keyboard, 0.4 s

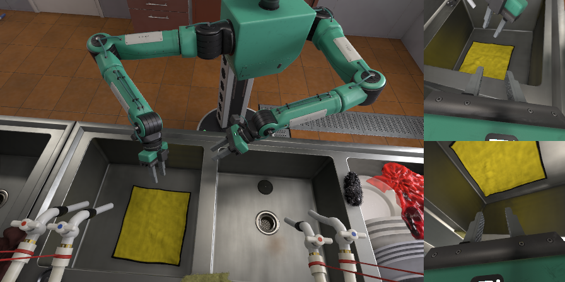R -169 799 375, 9 86 -50, 42 42 80, 40. L 37 726 436, -78 58 -24, -8 28 96, 40. Camera 1089, 3 83 56, 100 -4 0

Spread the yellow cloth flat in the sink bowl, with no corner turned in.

R> a4 r14 w11 q1 j1
